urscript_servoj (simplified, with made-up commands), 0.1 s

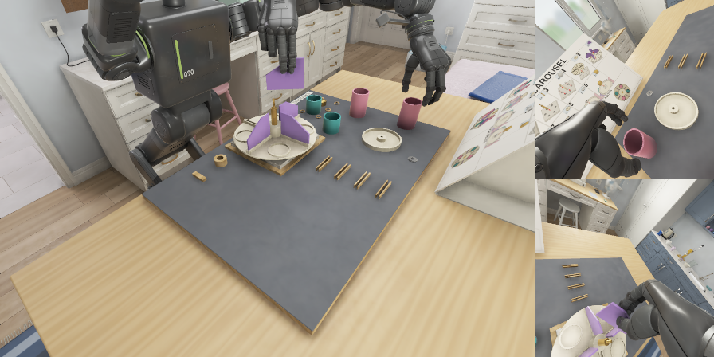R joints 134 9 -100 91 -81 110 -53, 456 -3 1115, 0 1 -100, 59 -81 0, 0, tips 15 39 124, 24 53 125, 7 53 125, -10 42 57, -21 40 52. L joints 116 40 -111 65 112 -53 -10, 661 289 993, 0 0 -100, -86 50 0, 67, tips 15 -6 124, 23 -88 125, 6 -88 125, -10 -40 66, -21 -39 60. Torso joints 232. Base. Camera 839 -500 1341, -51 55 -66, 76 65 -5
right: servoj([2.3389, 0.1641, -1.7378, 1.5799, -1.4121, 1.9135, -0.9294])
right: rq_move(255)
right: set_thumb([0.015, 0.039, 0.124])
right: set_index([0.024, 0.053, 0.125])
right: set_middle([0.007, 0.053, 0.125])
right: set_ring([-0.010, 0.042, 0.057])
right: set_little([-0.021, 0.040, 0.052])
left: servoj([2.0193, 0.6943, -1.9367, 1.1337, 1.9483, -0.9328, -0.1719])
left: rq_move(77)
left: set_thumb([0.015, -0.006, 0.124])
left: set_index([0.023, -0.088, 0.125])
left: set_middle([0.006, -0.088, 0.125])
left: set_ring([-0.010, -0.040, 0.066])
left: set_little([-0.021, -0.039, 0.060])
set_torso([0.232])
set_base([0.000, 0.000, 0.0000])

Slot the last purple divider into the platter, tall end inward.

right: servoj([2.4879, 0.0978, -1.8646, 1.6133, -1.1096, 1.9211, -0.6222])
right: set_thumb([0.017, 0.052, 0.119])
right: set_index([0.022, 0.046, 0.122])
right: set_middle([0.005, 0.047, 0.122])
right: set_ring([-0.010, 0.042, 0.056])
right: set_little([-0.021, 0.041, 0.051])
left: servoj([2.0180, 0.6931, -1.9371, 1.1326, 1.9476, -0.9316, -0.1718])
left: set_little([-0.021, -0.039, 0.059])
set_base([0.000, 0.000, -0.0004])
